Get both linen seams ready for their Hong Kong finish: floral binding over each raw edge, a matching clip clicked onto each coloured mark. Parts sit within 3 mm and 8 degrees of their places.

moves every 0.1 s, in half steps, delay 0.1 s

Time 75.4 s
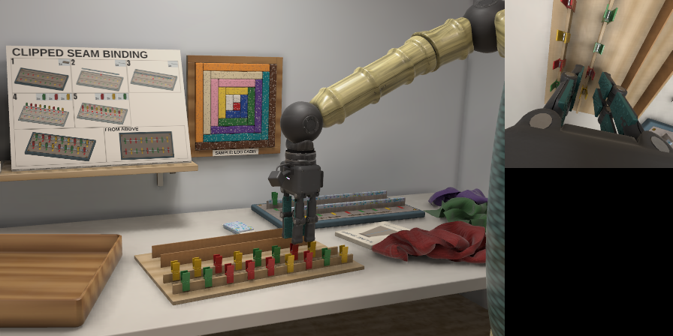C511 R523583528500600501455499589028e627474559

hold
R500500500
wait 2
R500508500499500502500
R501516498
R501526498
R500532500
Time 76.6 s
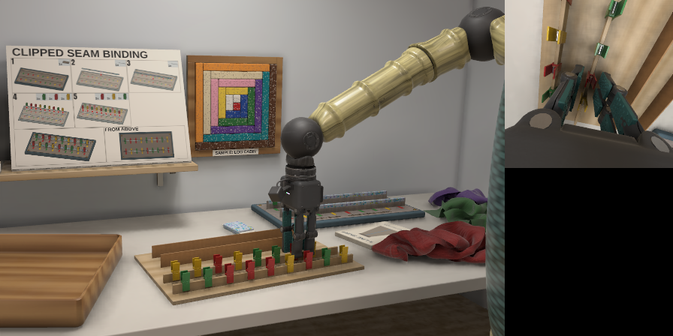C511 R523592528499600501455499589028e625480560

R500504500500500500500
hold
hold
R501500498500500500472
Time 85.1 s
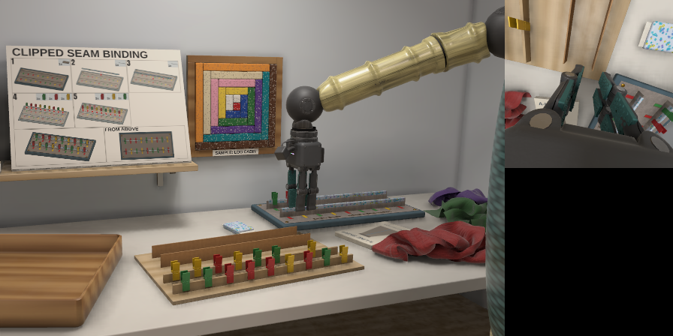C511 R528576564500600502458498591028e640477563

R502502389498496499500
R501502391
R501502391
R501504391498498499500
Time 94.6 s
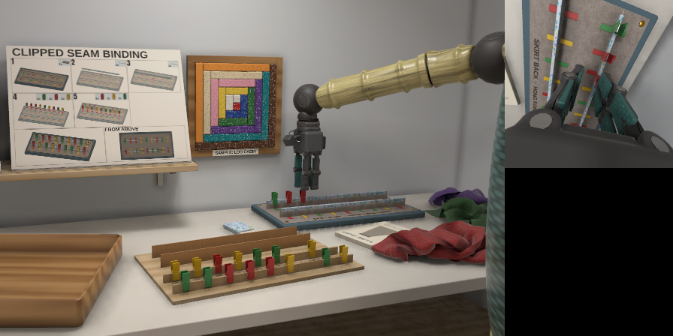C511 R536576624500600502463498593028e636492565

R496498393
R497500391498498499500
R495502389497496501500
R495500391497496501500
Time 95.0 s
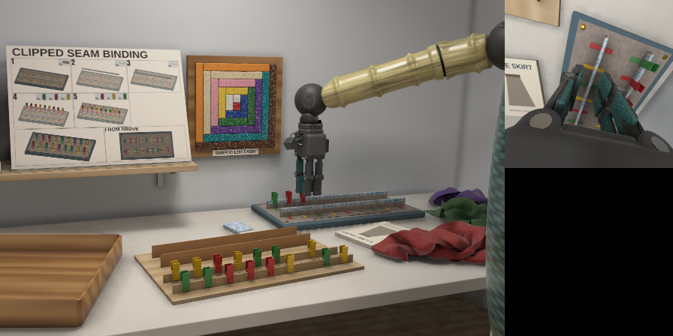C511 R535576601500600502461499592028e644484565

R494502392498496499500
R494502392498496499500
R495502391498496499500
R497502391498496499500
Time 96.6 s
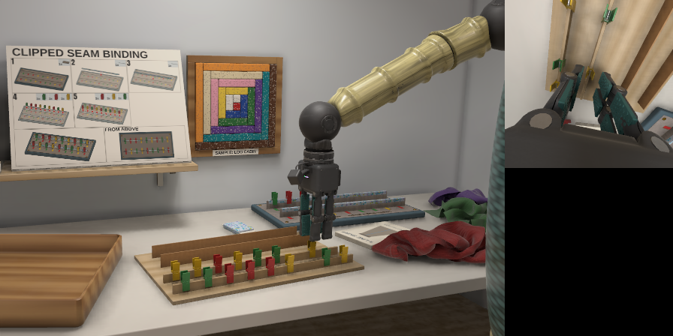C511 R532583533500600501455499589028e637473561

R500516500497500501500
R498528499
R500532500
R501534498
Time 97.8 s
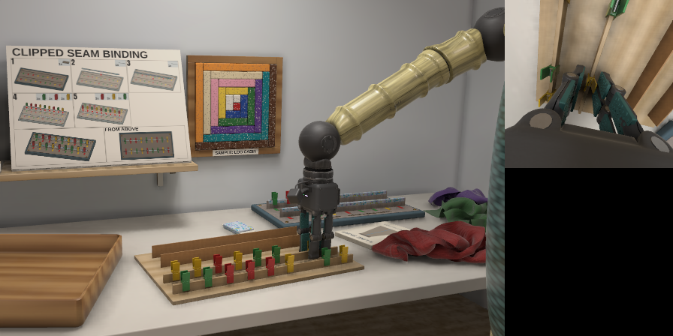C511 R532593533499600500455500589016e634479562

hold
R500498500
R500488500e506502502
R500476500
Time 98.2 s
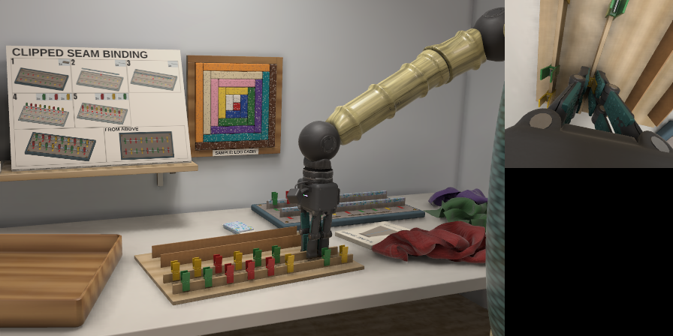C511 R532593533499600500455500589011e634479562

R500462500
R501448504
R504440527
R507442553
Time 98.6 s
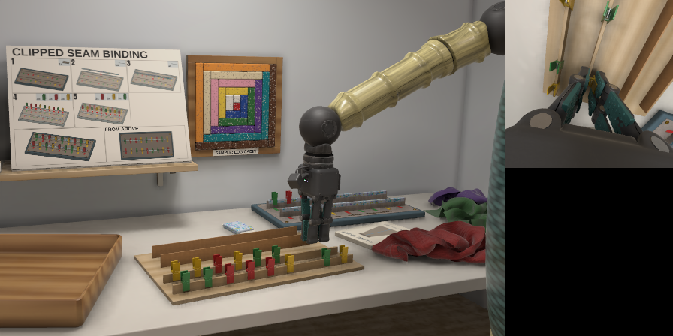C511 R532584533499600500455499589011e637475562

R512458582
R514476602501502498500
R514490608
R514496610502504501500
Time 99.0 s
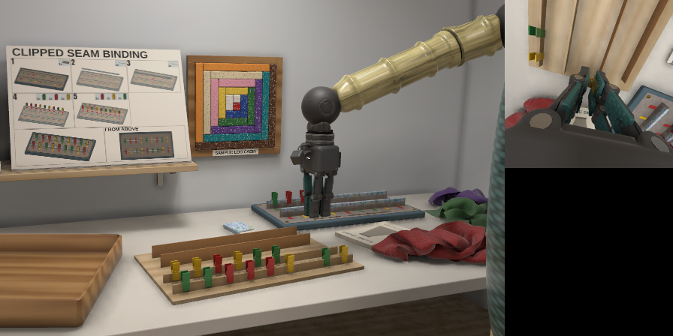C511 R535576552499600500456500590011e645473562

R514498610502504501500
R516498611502504501500
R516498611503504499500
R516498611503504499500
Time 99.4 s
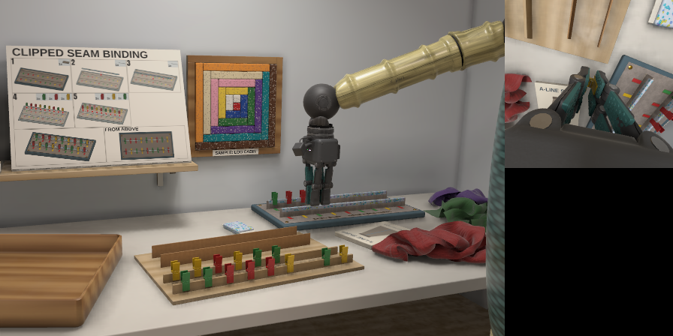C511 R538575576499600500458500591011e651476564

R514498608502504501500
R514498608502504501500
R514498610
R514498610502502501500
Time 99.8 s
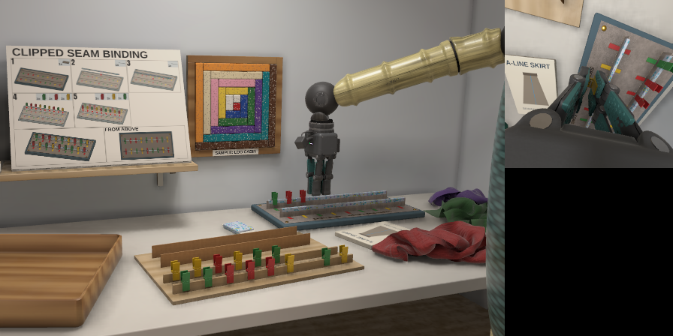C511 R542575600500600500461500592011e652481565

R512498609502504501500
R512500608
R512504601504502499500
R512508590
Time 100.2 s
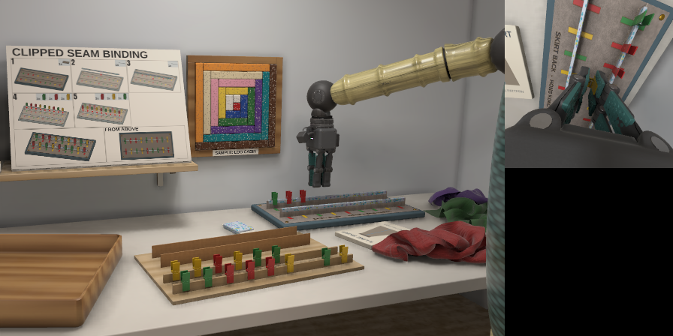C511 R545574624499600500463500593011e647487566

R506516563
R503520535
R500514513
hold
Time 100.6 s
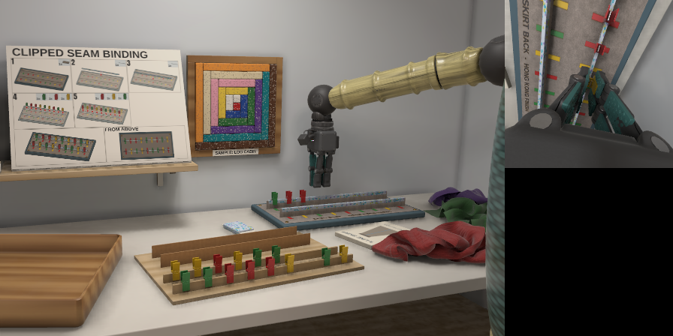C511 R547578636500600501463499593011e642493566

R496498499500500500500
hold
hold
R501514498
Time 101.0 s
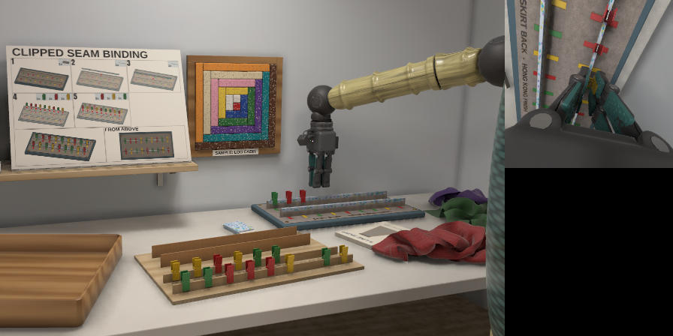C511 R546578636500600501463499593011e641493566

R499526496
R499530497
R498526499
R500520500
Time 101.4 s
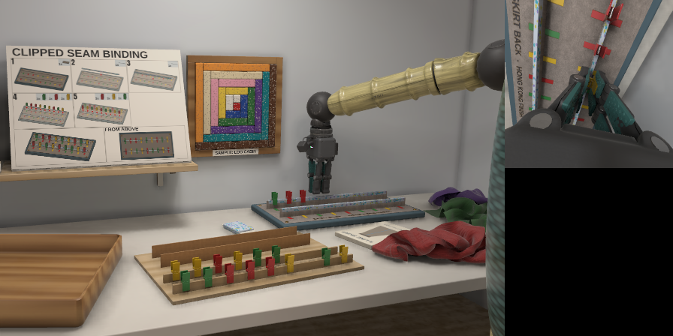C511 R546584636500600501463499593011e640496566

R501516498
R501516498
R501518498
R498518499
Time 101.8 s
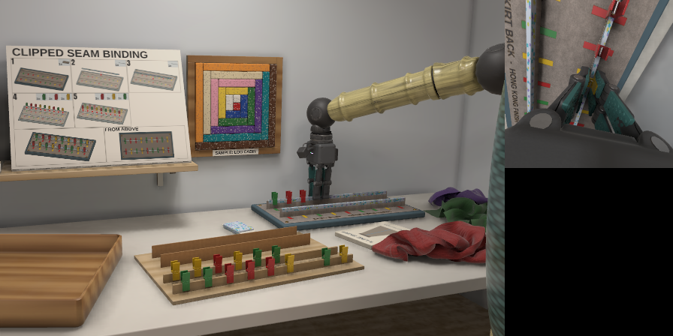C511 R547587636500600501463499593011e640498566

R498518499
R498518499
R498522499
R500524500
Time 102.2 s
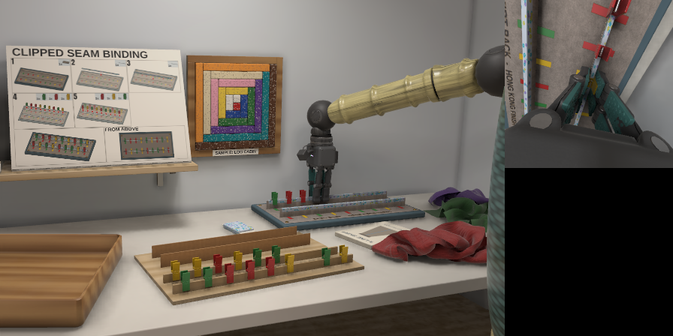C511 R547588636499600501463499593011e640499566

hold
R498524499
hold
R500522500
R500516500
R501508498
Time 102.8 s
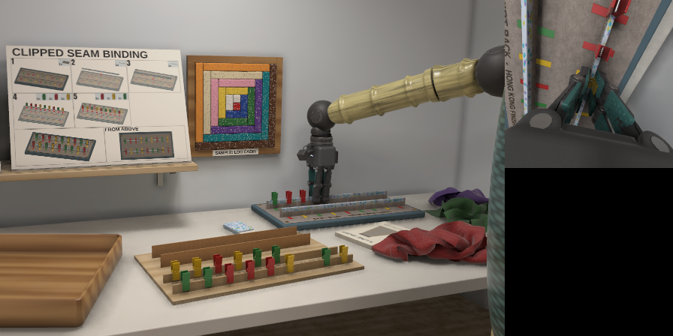C511 R546588636499600501463499593011e640499566

R501504498
R498500499500500500517
R498498499
hold
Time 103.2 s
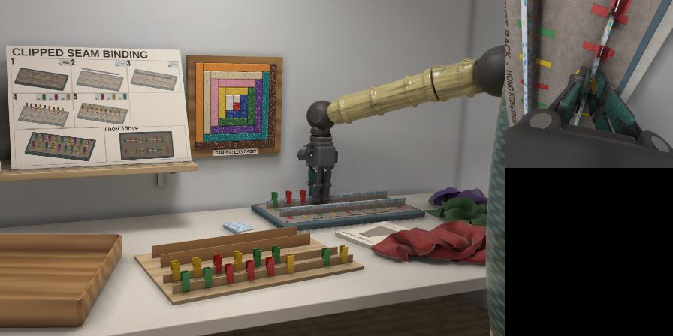C511 R546588636499600501463499593019e640499566

hold
R501498498
R501488498
R500476500
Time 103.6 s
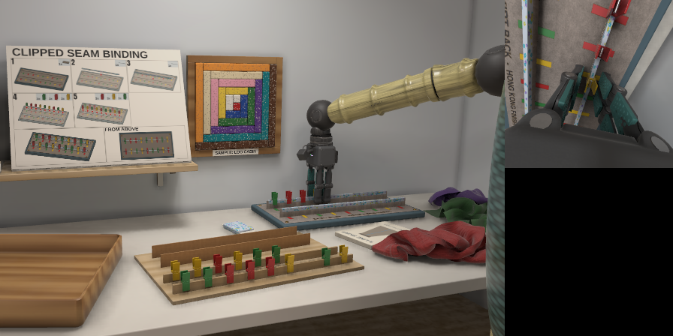C511 R546588636499600501463499593028e640499566

R500462500
R499458496
R498456476
R496462450
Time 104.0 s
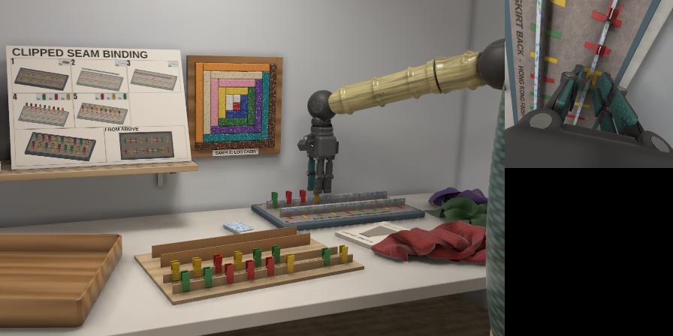C511 R547580635499600501463499593028e641495566

R493474415
R493484388498498499500
R492494373
R491500370498498499500
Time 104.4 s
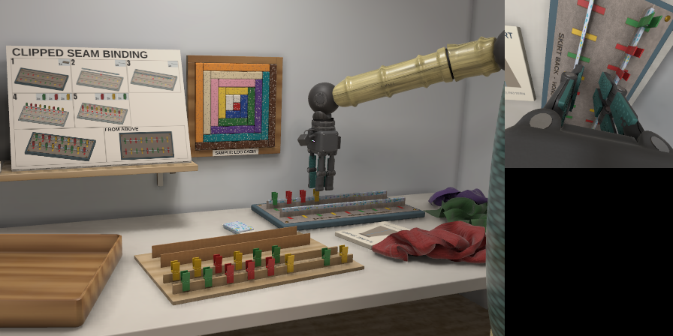C511 R545575615499600501462499593028e649486566

R490502368498496499500
R491502370498496499500
R491502370498496499500
R492504368498496499500
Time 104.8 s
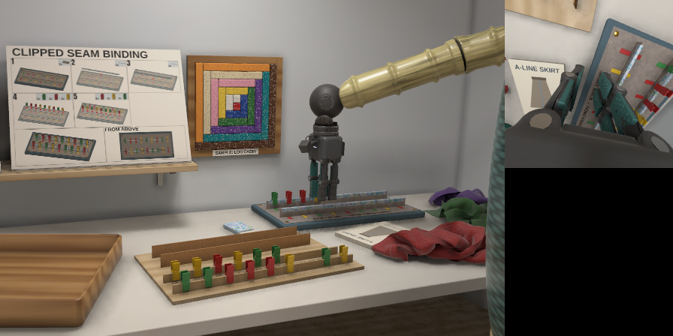C511 R543576587499600502460498592028e654479565

R490502368498496499500
R490502368498496499500
R489502370498496499500
R491504370e472490495
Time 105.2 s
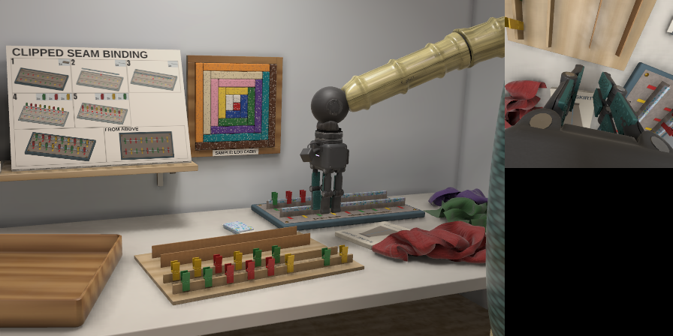C511 R541576559499600502457498590028e653474563

R491504370498498499500e468488494
R490504372497496501500
R490510385
R491520406
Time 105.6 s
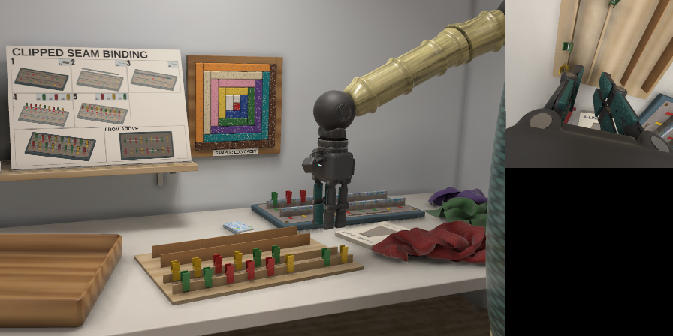C511 R540577531499600501455498589028e646470561

R494526441
R498528470
R499516489
hold
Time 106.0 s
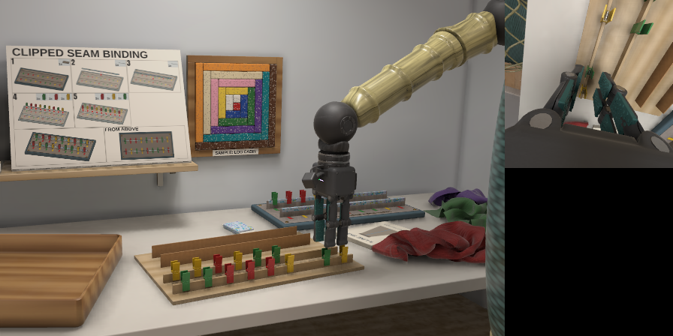C511 R539583520499600501455499589028e638470560

R500500500
hold
hold
hold
R498508499
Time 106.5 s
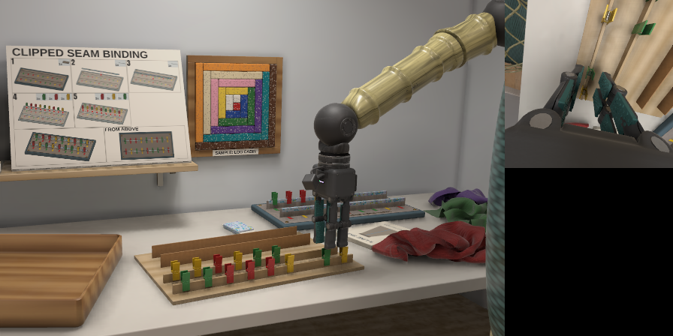C511 R539583520499600501455499589028e638471560

R498516499
R501526498
R501532498
R500534500
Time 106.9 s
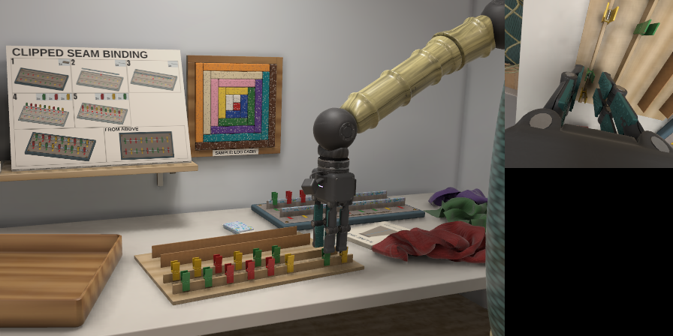C511 R539586520499600500455499589028e637473561

R500530500
R500522500
R500512500500500500472
hold
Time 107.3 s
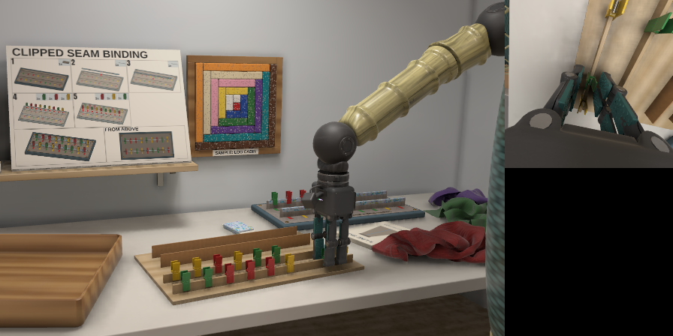C511 R539593520499600500455499589028e635477562

hold
hold
hold
R500490500
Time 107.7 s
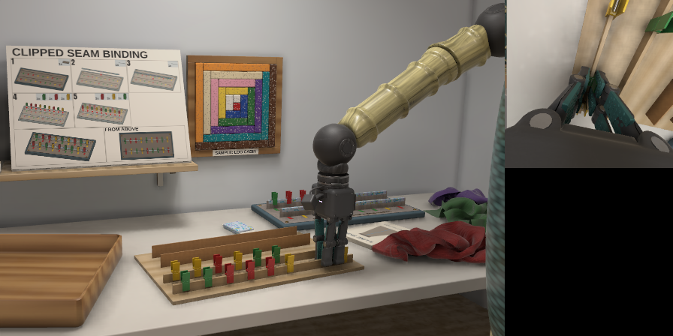C511 R539593520499600500455499589011e635477562

R500476500
R499460497
R499448502
R504440527e534476499
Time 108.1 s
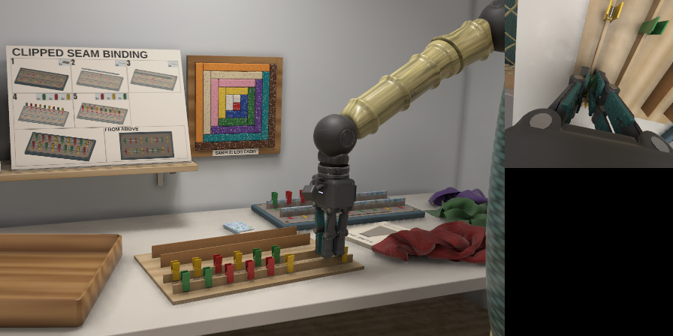C511 R539587520499600501455499589011e636474561

R510440558
R515458594
R517476618499502497500
R518490628501504498500
